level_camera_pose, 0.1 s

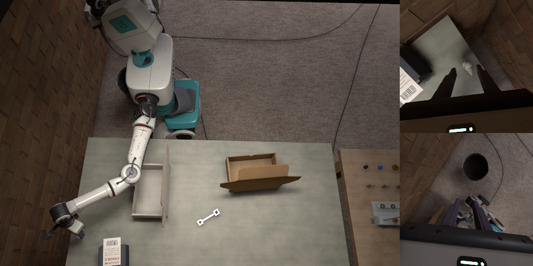R -497 1369 1151, 1 100 0, 88 0 48, 35. L -550 1445 120, -10 98 -18, -88 0 47, 57. Base. Camera 1518, 1 92 39, 100 -1 0
R376842538501600500588500548035 L362861280490598482412500547057 B500500500

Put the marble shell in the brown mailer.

hold
